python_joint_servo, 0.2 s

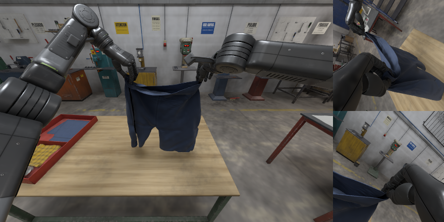R joints 130 40 -105 103 60 -65 72, 569 -150 1347, 50 1 -87, 87 0 50, 0, tips 11 50 122, 22 48 125, 2 54 128, -13 47 122, -28 49 109. L joints 108 20 -59 39 104 -104 -73, 569 163 1347, 26 0 -97, 17 98 4, 0, tips 12 -50 120, 22 -58 126, 2 -58 126, -12 -49 122, -28 -51 109. Torso joints 383. Base. Camera 83 -1 1496, 84 -1 -54, -1 -100 0
right.servo_j([2.268, 0.701, -1.826, 1.799, 1.052, -1.135, 1.261])
right.gripper.move(0.000)
right.move_thumb(0.011, 0.050, 0.122)
right.move_index(0.022, 0.048, 0.125)
right.move_middle(0.002, 0.054, 0.128)
right.move_ring(-0.013, 0.047, 0.122)
right.move_little(-0.028, 0.049, 0.109)
left.servo_j([1.888, 0.349, -1.026, 0.682, 1.813, -1.823, -1.266])
left.gripper.move(0.000)
left.move_thumb(0.012, -0.050, 0.120)
left.move_index(0.022, -0.058, 0.126)
left.move_middle(0.002, -0.058, 0.126)
left.move_ring(-0.012, -0.049, 0.122)
left.move_little(-0.028, -0.051, 0.109)
torso.move(0.383)
base.move(0.000, 0.000, 0.000)

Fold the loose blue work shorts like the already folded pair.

right.servo_j([2.268, 0.701, -1.826, 1.799, 1.053, -1.136, 1.261])
right.move_thumb(0.021, 0.084, 0.100)
right.move_index(0.018, 0.025, 0.113)
right.move_middle(0.005, 0.035, 0.118)
right.move_ring(-0.013, 0.048, 0.122)
left.servo_j([1.889, 0.350, -1.026, 0.682, 1.813, -1.824, -1.266])
left.move_thumb(0.020, -0.077, 0.103)
left.move_index(0.020, -0.032, 0.114)
left.move_middle(0.005, -0.044, 0.119)
